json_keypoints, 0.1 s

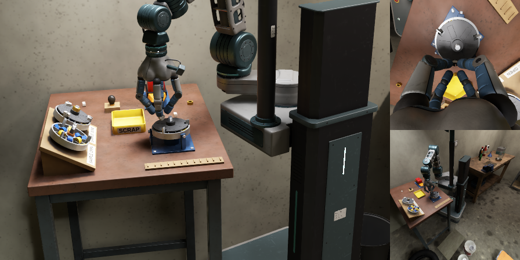R 80 435 97, 0 0 -100, 49 87 0, 21, tips 0 -20 157, 20 0 157, 0 20 158, -20 0 157. Base. Camera -1363 1110 714, 81 -44 -40, -49 -87 -3
{"arm": {"points": [80.7, 435.1, 216.8, 70.1, 416.9, 96.8, 90.6, 453.1, 96.7], "thumb": [0.0, -20.2, 157.3], "index": [20.2, 0.0, 157.3], "middle": [0.0, 20.3, 157.6], "ring": [-19.8, 0.0, 157.0]}, "base": [0.0, 0.0, 0.000]}

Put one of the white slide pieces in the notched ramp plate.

{"arm": {"points": [80.7, 435.3, 216.7, 71.8, 420.0, 96.7, 89.0, 450.4, 96.6], "thumb": [0.0, -15.2, 157.3], "index": [15.2, 0.0, 157.3], "middle": [0.0, 15.3, 157.6], "ring": [-15.8, 0.0, 157.0]}}
